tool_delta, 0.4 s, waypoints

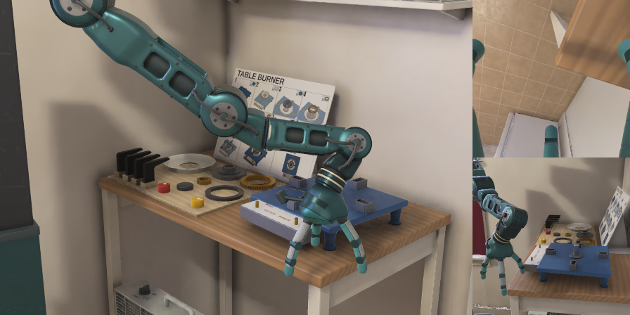R 176 597 1239, 1 100 3, 84 -2 55, 148, tips 0 -84 153, 73 42 153, -73 42 153. Base. Camera 646, 0 29 96, 100 0 0

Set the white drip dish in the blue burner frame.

R510539472490506454500
